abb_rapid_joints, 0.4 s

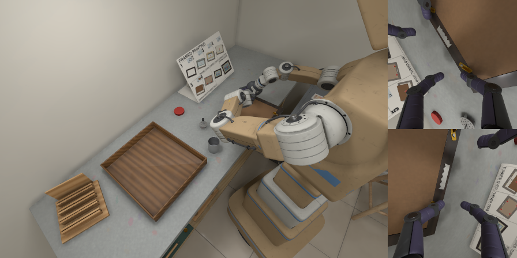R joints 38 5 -34 60 -36 -49 37, 545 -89 47, 45 28 -85, 72 45 53, 31, tips 0 -24 146, 0 24 147. L joints 52 7 -75 68 -38 -49 93, 504 39 48, 51 -17 -84, -80 27 -54, 32, tips 0 25 146, 0 -24 146. Torso joints 555. Base. Camera -63 590 872, 55 -29 -78, -54 -84 -7
T_ROB_R: MoveAbsJ [37.8,5.2,-34.3,60.1,-35.7,-49.0,37.1], vmax, fine, tool0;
T_ROB_R: g_MoveTo 31.3;
T_ROB_R: Set_thumb [0.0,-23.5,145.9];
T_ROB_R: Set_index [0.0,24.4,146.6];
T_ROB_L: MoveAbsJ [51.7,7.3,-75.4,68.0,-37.5,-49.4,93.0], vmax, fine, tool0;
T_ROB_L: g_MoveTo 32.2;
T_ROB_L: Set_thumb [0.0,24.5,145.5];
T_ROB_L: Set_index [0.0,-24.3,146.4];
Set_torso [554.9];
Set_base [0.0,0.0,0.0];

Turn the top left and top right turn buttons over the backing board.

T_ROB_R: MoveAbsJ [34.9,7.4,-33.2,65.5,-37.7,-50.6,38.7], vmax, fine, tool0;
T_ROB_R: g_MoveTo 33.8;
T_ROB_R: Set_thumb [0.0,-25.6,145.9];
T_ROB_R: Set_index [0.0,24.6,146.7];
T_ROB_L: MoveAbsJ [50.7,6.3,-75.6,69.3,-37.4,-51.6,93.8], vmax, fine, tool0;
T_ROB_L: g_MoveTo 32.9;
T_ROB_L: Set_thumb [0.0,24.8,146.2];
Set_base [0.0,-0.1,0.0];
